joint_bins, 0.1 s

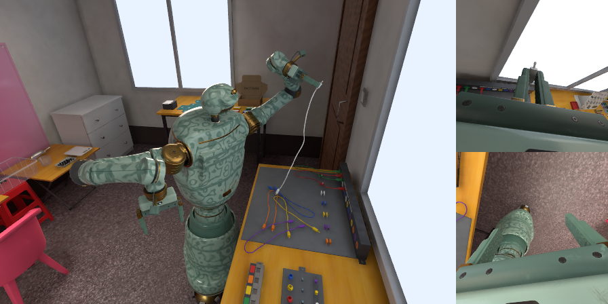R joints 71 109 -39 132 -110 123 -172, 298 -427 259, 0 1 -100, -36 -93 -1, 110. L joints 155 65 -72 122 129 -128 125, 419 314 582, 92 11 -38, 25 -91 33, 12. Torso joints 235. Base. Camera 903 -694 860, -63 61 -48, 71 70 -5

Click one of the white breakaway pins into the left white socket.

128 128 128 128 128 128 128 255 127 136 129 127 132 128 122 0 128 128 128 128
